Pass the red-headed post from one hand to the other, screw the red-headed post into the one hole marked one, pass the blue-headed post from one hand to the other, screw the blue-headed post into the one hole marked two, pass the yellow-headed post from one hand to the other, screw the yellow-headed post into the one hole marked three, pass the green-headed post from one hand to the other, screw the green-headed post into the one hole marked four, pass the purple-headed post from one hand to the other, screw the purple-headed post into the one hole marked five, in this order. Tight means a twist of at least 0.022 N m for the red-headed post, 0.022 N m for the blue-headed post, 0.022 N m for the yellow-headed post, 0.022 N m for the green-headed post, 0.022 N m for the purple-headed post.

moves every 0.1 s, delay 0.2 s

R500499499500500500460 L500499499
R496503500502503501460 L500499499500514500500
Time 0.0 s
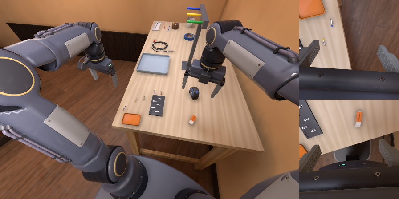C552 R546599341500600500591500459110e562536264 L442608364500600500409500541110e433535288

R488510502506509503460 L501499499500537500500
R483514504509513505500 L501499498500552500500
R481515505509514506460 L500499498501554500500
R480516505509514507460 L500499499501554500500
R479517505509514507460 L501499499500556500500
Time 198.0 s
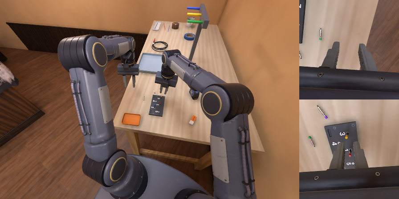C552 R516637373490599502596510476016e546562299 L469633379499596473400500504036e454546324

R517476486504500518500e545486479 L528520492
R516477487504500517500 L517523495
R512482490503500513500 L506519497
R508487493502500509500 L501513498
R504493496 L500506499
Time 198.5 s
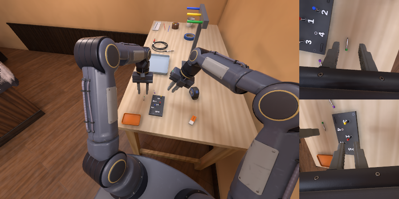C552 R525624367459591510588543478016e569551287 L486644375499596473400500504036e461548327

L500502499
hold
hold
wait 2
L500508497501501500484
L500516494
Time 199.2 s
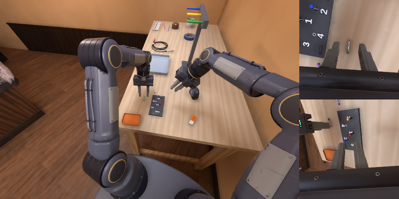C552 R527621365452587512584550479016e573550284 L486647375499596473400500504036e462550329

L500518494500502500500
L500514495
L500509496
L500504497501500500500
hold
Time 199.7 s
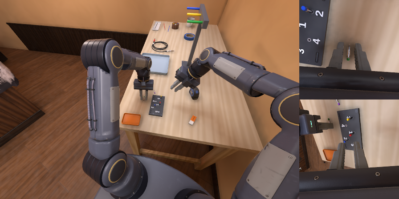C552 R527621365452587512584550478016e573550284 L486655373498596474400500506020e463551330

L500499499
hold
L500499499500500500480
hold
hold
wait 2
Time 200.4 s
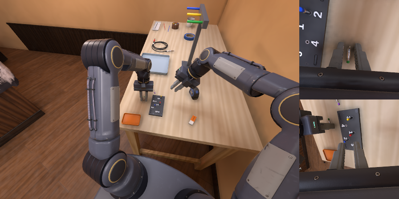C552 R527621365452587512584550478016e573550284 L486656373498597474400500506014e463551330

hold
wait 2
L500483499
L500468499
R500499498 L500466499500503498500
L501473499500506495500
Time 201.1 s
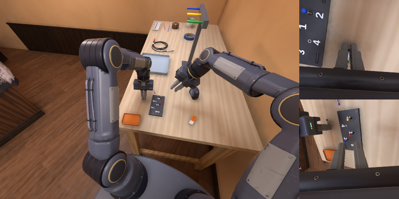C552 R527621365452587512584550478016e573550284 L486651373499597474400500506005e462550329

L502484500501510492500
L502493500501513490500
L503497499501515489500
L503497499502515489500
L503497499503515488500
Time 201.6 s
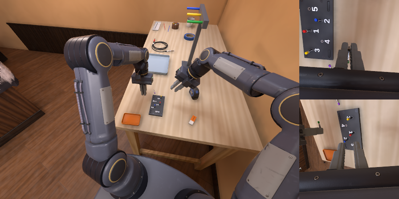C552 R527621365452587512584550478016e573550284 L487642373507597475403513523005e457546325

L503497499503515488500
L503497499503515489500
L503498499504515489500
L503498499504515489500
L503497499505514488500
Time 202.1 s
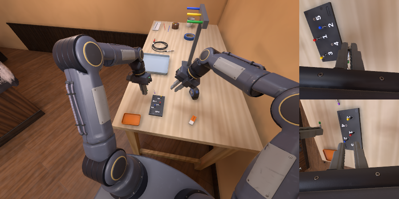C552 R527621365452587512584550478016e573550284 L489640373520595476419530550005e451546324

L503496499505514489500
L503496499506515489500
L503497499506515489500
L503497499506514489500
L503497499507514489500
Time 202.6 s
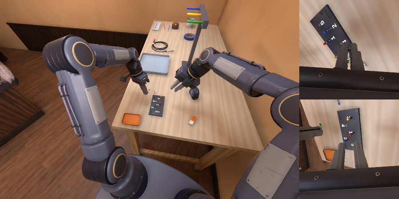C552 R527621365452587512584550478016e573550284 L490639373534592478444538573005e445547323

L503497499507513489500
L502497499508514489500
L503497499508513489500
L503496499509513489500
R498499499 L503496499509513489500
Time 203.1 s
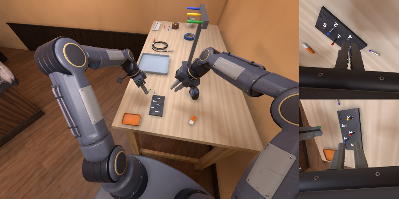C552 R527621365452587512584550478016e573550284 L492638373546586479473536589005e439548322

R486501502 L503496499509513489500
R473504506 L503497499510512489500
R464505509 L502497499511512489500
R462504509 L502496499511512490500
R462504509 L503496499511512490500
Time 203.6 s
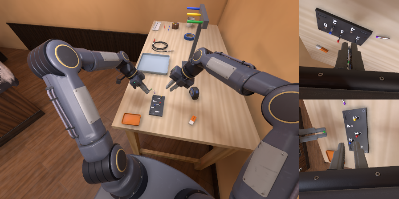C552 R519622367452587512584549478016e570551286 L493637373559579482502522598005e434549322

R465504508501500501500 L503496499510511490500
R473503506 L502497499508509492500
R483501503 L501498499506506495500
R492500501 L502498498503503497500
L501499498
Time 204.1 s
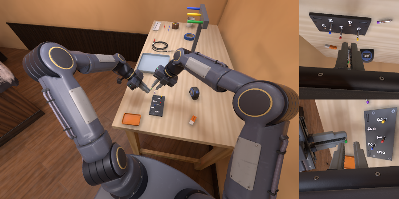C552 R501625372451587512584550479016e560556293 L494635373568571482523502597005e430551322

R500499499
hold
R500500499
R498504499
R496509500
R494512500500500499500
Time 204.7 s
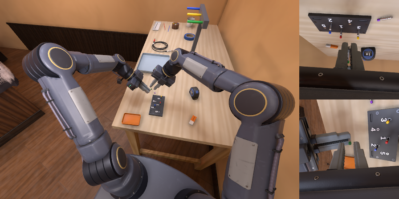C552 R500625372451586512584550479016e558556294 L494635373569570482524500597005e429552322

R495512500
R496508500
R498504500
R499502499
hold
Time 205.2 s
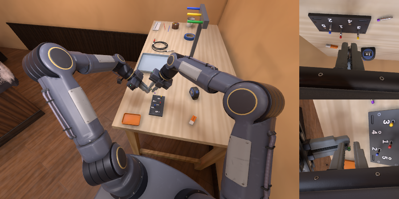C552 R497631373452587512584549479016e556559296 L494635373569570482524500597005e429552322

hold
R500499499500500500484
hold
hold
hold
hold
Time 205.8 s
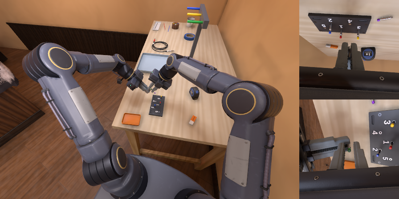C552 R497631373452587512584549479012e556559297 L494635373569570482524500597005e429552322

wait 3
L500499499501500500531
hold
hold
L501499499
hold
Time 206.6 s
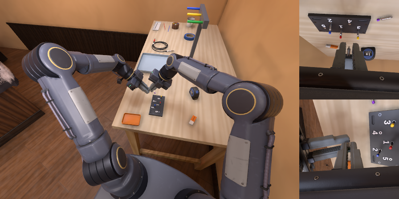C552 R497631373452587512584549479005e556559297 L494635373569570483525500597019e429552322

hold
R503500498499500497500 L496496500
R506503497498500491500 L488490502
R508505496497500486500 L480486504
R509506496496500484500 L474486505
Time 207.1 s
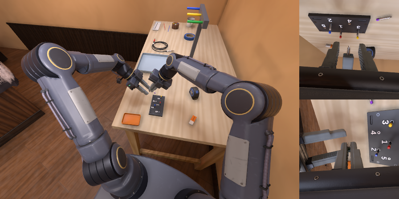C552 R497632373455589511586546478005e555559297 L493634374569570483525500597036e429551322

R510506497496500484500 L475490505500500501500
R511506496496500484500 L480493505
R511506496496500484500 L488496502
R510507496496500484500
R508511497497500487500
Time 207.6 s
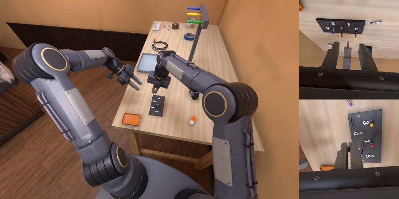C552 R503635371483598504595518476005e544561298 L481629377568571483524500597036e427550319

R506516497498500492500 L501499499
R504517498499500496500
R502514499500500498500
R500509498
hold
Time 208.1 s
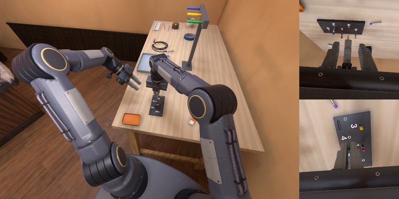C552 R506643370500600500597500476005e536565300 L481629377568571483524500597036e427550318

hold
hold
R501505499
R501510499
R501511499
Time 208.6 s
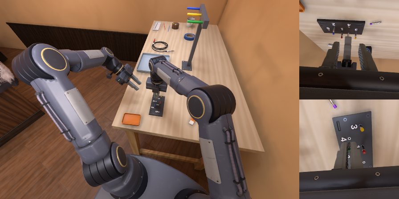C552 R506645370500600500597500476005e535566300 L481629377568571483524500597036e427550319

R500508499
R501506498
R501503498
R500501499
R500501499
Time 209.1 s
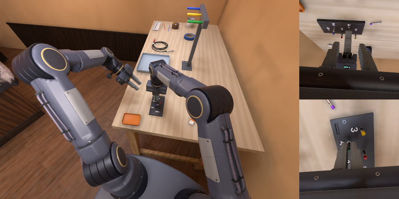C552 R506650370500600500597500476005e535567301 L481629377568571483524500597036e427550319

hold
hold
hold
R500501499500522501500 L483496504501500500500
R500500499500544501500 L467493509503501501500
R500500499501553500500 L468494511506504504500
